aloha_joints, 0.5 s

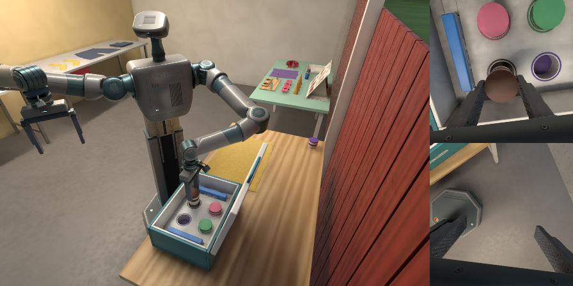R joints 29 107 -7 129 -64 97 -144, 329 -482 456, 0 0 -100, 0 -100 0, 128. L joints 77 12 -98 106 -106 83 -46, 488 -38 123, 0 0 -100, 63 -77 0, 58. Torso joints 821. Base. Camera 1242 -291 974, -73 36 -58, 45 89 -1
[1.341, 0.215, -1.719, 1.842, -1.846, 1.442, -0.795, 0.45, 0.507, 1.874, -0.125, 2.259, -1.110, 1.694, -2.520, 1.00, 0.821, 0.000, 0.000, 0.000]

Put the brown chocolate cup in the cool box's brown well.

[1.300, 0.206, -1.751, 1.797, -1.895, 1.411, -0.813, 0.38, 0.506, 1.874, -0.125, 2.259, -1.110, 1.694, -2.520, 1.00, 0.821, 0.000, 0.000, 0.000]
